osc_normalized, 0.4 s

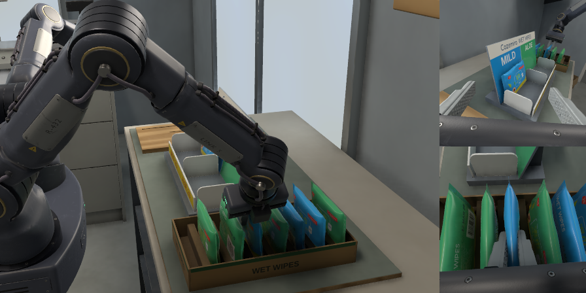R 502 -181 98, 7 59 -80, 100 0 9, 14. L 441 456 203, 46 -87 -19, -88 -47 0, 110. Base. Camera 234 -1009 611, 23 90 -38, 97 -25 -2

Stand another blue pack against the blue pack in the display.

[-0.015, 0.070, 0.481, -0.005, 0.092, -0.004, 0.78, 0.000, 0.000, 0.000, 0.000, 0.000, 0.000, -0.99, 0.000, 0.000, 0.000]
